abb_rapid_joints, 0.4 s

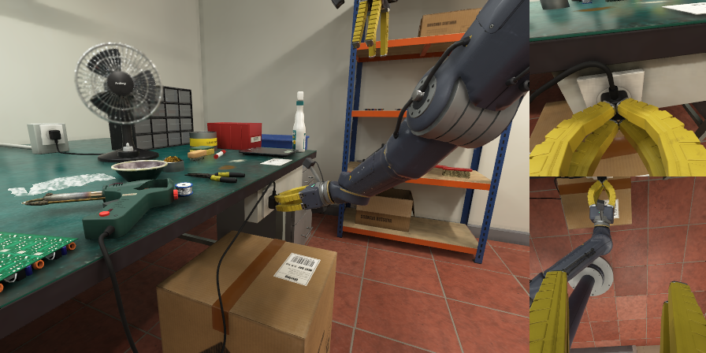R joints 91 15 -87 88 129 -115 85, 607 0 1070, 0 0 -100, 43 -90 0, 110. L joints 35 -7 -34 26 91 58 99, 767 167 655, 82 47 -33, 51 -86 4, 0. Camera 110 579 916, 85 -47 -23, -49 -87 1
T_ROB_R: MoveAbsJ [91.1,14.6,-86.7,87.7,128.9,-114.7,85.4], vmax, fine, tool0;
T_ROB_R: g_MoveTo 110.1;
T_ROB_L: MoveAbsJ [34.7,-7.2,-33.5,26.4,90.8,58.1,99.5], vmax, fine, tool0;
T_ROB_L: g_MoveTo 0.0;

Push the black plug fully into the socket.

T_ROB_R: MoveAbsJ [91.2,14.7,-86.7,87.7,128.9,-114.7,85.4], vmax, fine, tool0;
T_ROB_L: MoveAbsJ [26.9,-6.0,-30.3,43.5,92.7,61.4,86.0], vmax, fine, tool0;
T_ROB_L: g_MoveTo 41.9;
